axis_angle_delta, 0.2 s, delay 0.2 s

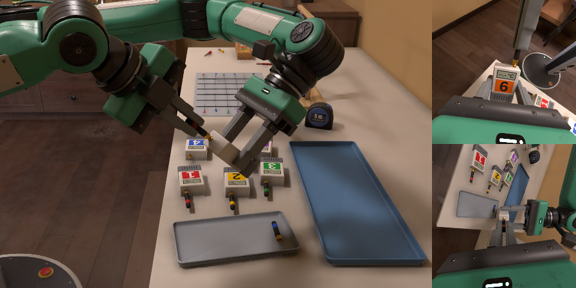R 614 345 236, 8 70 -71, -10 71 70, 8. L 634 406 178, -8 -70 -71, -99 11 1, 49. Camera 1109 35 506, -72 52 -46, 58 81 0

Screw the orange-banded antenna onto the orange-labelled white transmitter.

right position: 0.0 0.0 -0.1; rotation: 0.08 0.71 -0.70 55.0; gripper: 0.0
left position: -0.1 -0.1 -0.1; rotation: 0.10 -0.85 -0.52 0.1; gripper: 3.9
